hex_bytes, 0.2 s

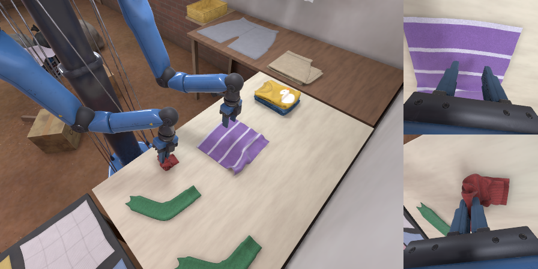R -183 758 467, -22 95 -24, 73 32 61, 10. L 117 715 643, 1 100 0, 72 0 69, 44. Base. Camera 1566, -1 78 62, 100 2 0

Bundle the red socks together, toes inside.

8078847E199A7EF7A9F0F800800800800800800882800800800
